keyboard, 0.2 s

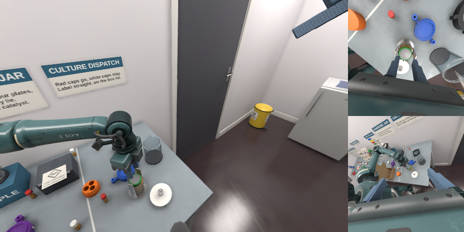R 219 -15 253, -76 62 21, 48 32 82, 110. L -150 428 279, -1 100 0, 22 0 98, 33. Base. Head 2 34. Camera 564, 0 56 83, 100 0 0

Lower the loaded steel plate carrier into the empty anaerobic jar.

L> x6
